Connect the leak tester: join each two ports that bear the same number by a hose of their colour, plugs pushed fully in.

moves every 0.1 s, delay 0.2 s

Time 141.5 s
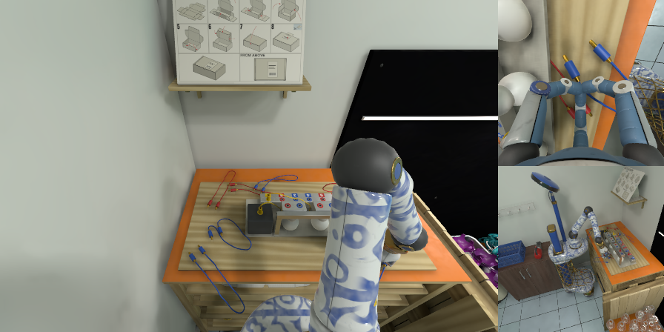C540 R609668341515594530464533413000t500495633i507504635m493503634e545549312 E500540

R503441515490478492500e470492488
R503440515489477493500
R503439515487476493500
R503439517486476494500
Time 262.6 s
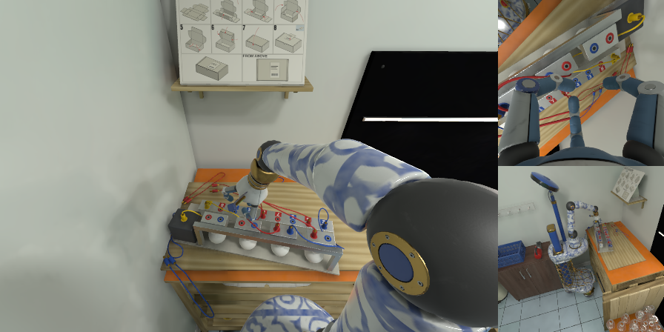C540 R504624359468593517455470584035t500483633i530528637m482507634e539533275 E500540

Ri493491497m500499500
hold
hold
hold
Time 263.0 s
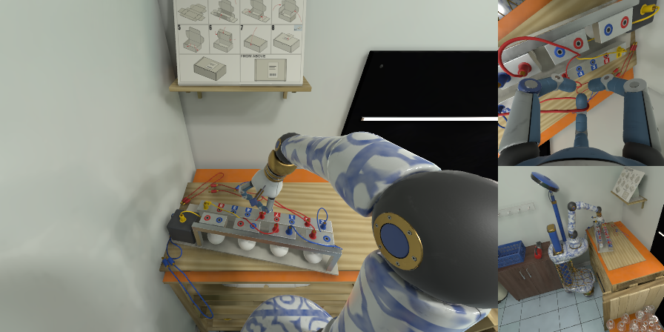C540 R504624359468594516453470583018t500484633i515509633m486508632e539533275 E500540

R501499500t500496500i503501500m496502500
R503499500t500491500i508504500m491505500
R504499500t500486500i512507500m487508500
R505499500t500485504i515509506m485509506
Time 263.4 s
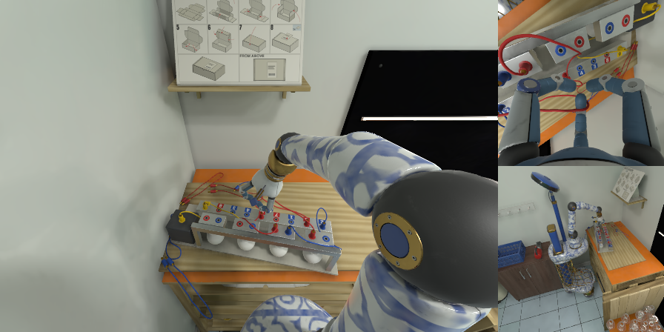C540 R505624359468594516453470583021t500481633i516509633m484509632e539533275 E500540

R506499500t500485511i516509513m485509513
R505499499t500483513i516509513m484509513
R505499499i511506507
R505499500t500493503m495503502
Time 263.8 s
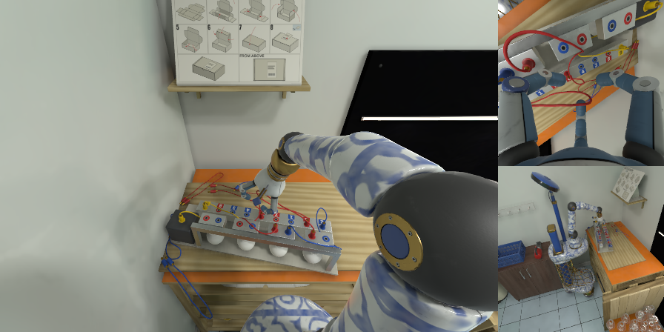C540 R507624359468594516453470583062t500462641i534520642m466520642e539533275 E500540

R505500500
R505500500
R505499500t500499500
R505499500
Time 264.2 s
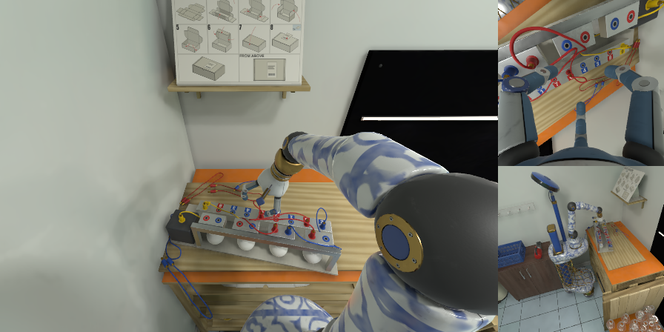C540 R509624359468594516453470583080t500452647i542524646m458524647e539533274 E500540

R505499500
R505499500
R505499500
R505499500
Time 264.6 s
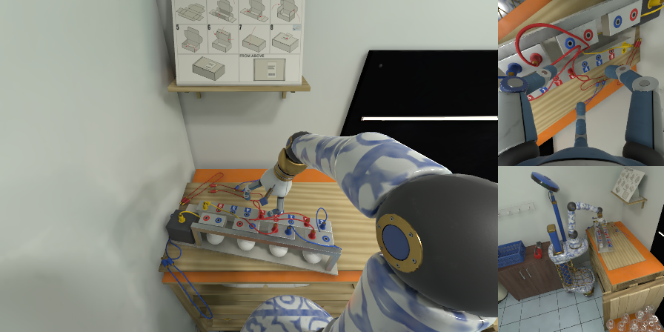C540 R511623359468594516453470583081t500451647i542524646m458524646e539533274 E500540

R505499500
hold
hold
hold
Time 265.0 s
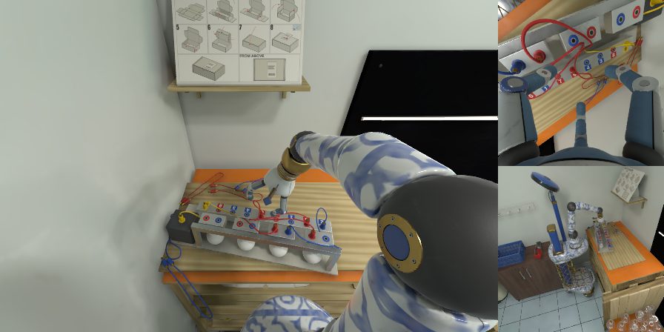C540 R513623359468594516453470583081t500451647i542524646m458524646e539533274 E500540

hold
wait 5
R490495498500498498500t500497500i503502500m497502500
R478491495499495495500t500491500i508505500m492505500
R461488492498492491500t500486500i512507500m488507500
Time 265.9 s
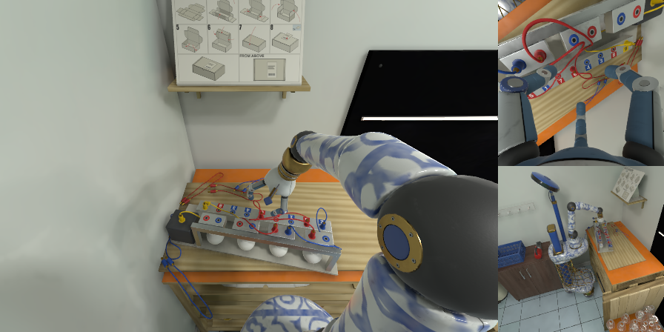C540 R512622358469594515452471583082t500451647i543525646m458524646e539533273 E500540

R448487490497489488500t500484500i514508500m486508500
R441495489496487486500
R440508488495487487500i505503500
R445521490495488488500
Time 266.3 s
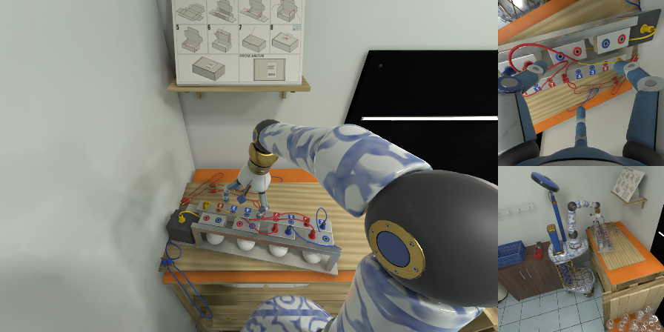C540 R492618354484598508436484575116t500433647i557533647m443533647e537534279 E500540

R453530491496490490500
R469532494498494494500
R485529496499497498500
R495521498
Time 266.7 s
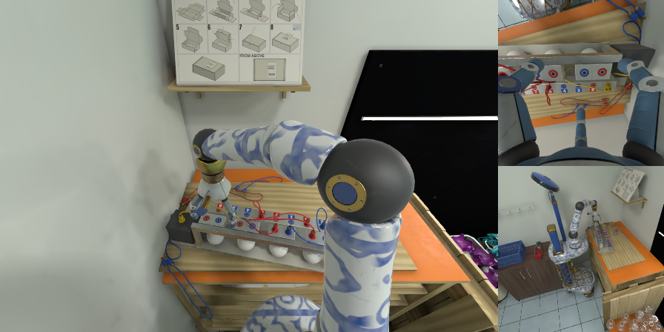C540 R473630349500600501424499565120t500432647i559534647m441534647e532541298 E500540

R499512499
R500505500500500500500
R501501500
hold
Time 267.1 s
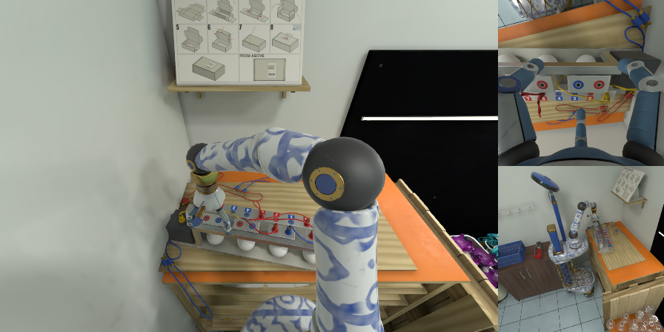C540 R471636349500600500423500564120t500432647i559534647m441534647e530543302 E500540

hold
hold
R500500500
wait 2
R500502500t500503500i499499500m501499500
R500505500t500510500i489494501m511493501
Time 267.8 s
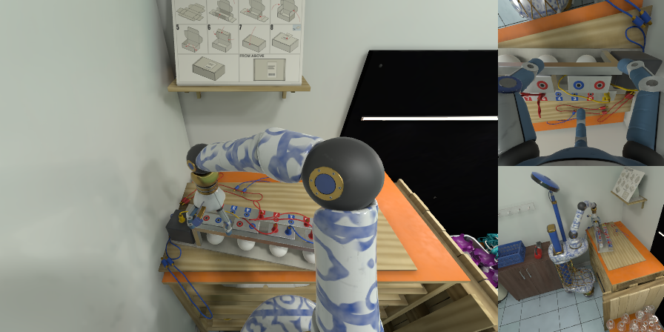C540 R471636349500600500423500564120t500432647i559534647m441534647e530543302 E500540

R500509500t500503500i498499500m502499500e502503507
R500512500t500508501i490494501m510494501
R500514501t500497499i503502499m496502499
R500515501t500496499
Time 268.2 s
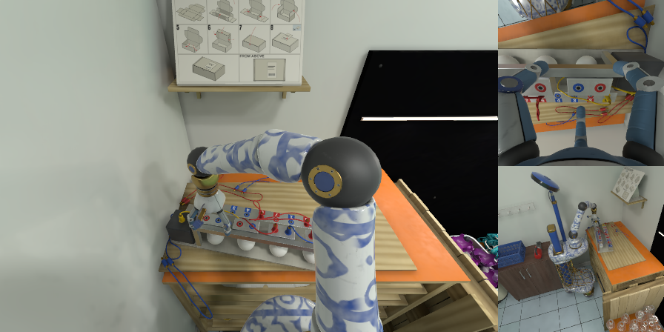C540 R471640349500600500423500564106t500439647i553530647m447530647e531544304 E500540

R500515500t500495499
R500514500m498502500
R500514500
R500513500
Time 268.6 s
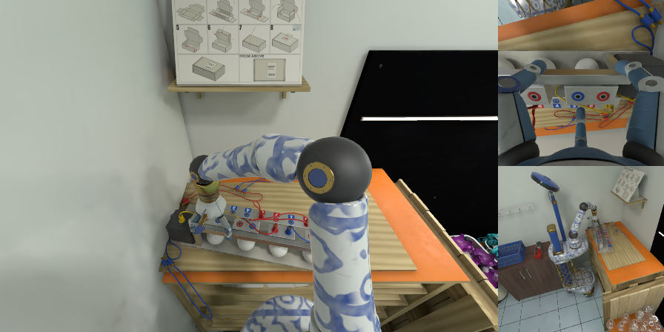C540 R471647349500600500423500564113t500435646i555532646m444532646e530546307 E500540

R500510500
R501506500
R501503500
hold
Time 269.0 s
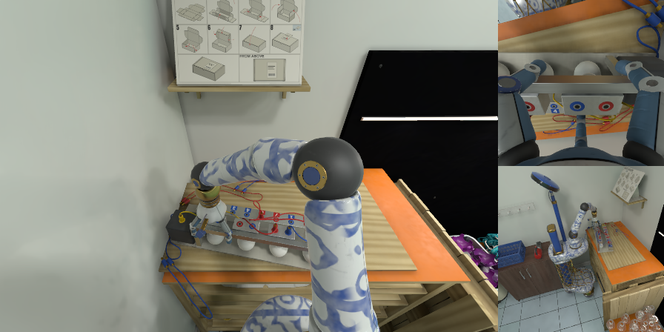C540 R471651349500600500423500564114t500435646i556532646m444533647e529547309 E500540

hold
Rt500505500i497498500m502499500
Rt500511500i492495500m507496500
Rt500513500i489493500m510494500
Rt500508500i489494500m510494500
Rt500504500i490494500m510494500
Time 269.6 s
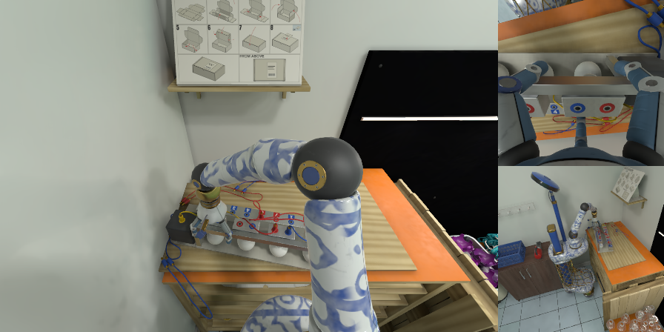C540 R471652349500600500423500564101t500443646i551529646m448530647e529547309 E500540

Rt500503500i495497500m504497500
Rt500505500i499500500m500499500
R500500500t500497500i499500500m501499500
Rt500513499i476487495m524486495
